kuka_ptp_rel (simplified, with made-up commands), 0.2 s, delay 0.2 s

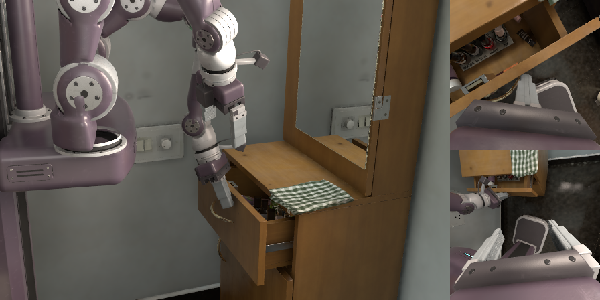R joints 4 3 2 144 47 31 113, 321 -125 944, 16 36 -92, 39 -88 -28, 94. L joints -5 44 45 101 159 32 -7, 389 119 658, 33 -22 -92, -53 -85 1, 0. Torso joints 629. Base. Camera 78 -1214 1299, 21 92 -34, 98 -21 2

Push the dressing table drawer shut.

R: PTP_REL {A1 0.03, A2 -0.07, A3 0.00, A4 0.06, A5 0.01, A6 0.01, A7 -0.03}
L: PTP_REL {A1 0.86, A2 2.02, A3 -2.79, A4 -2.54, A5 -3.96, A6 -2.68, A7 3.60}
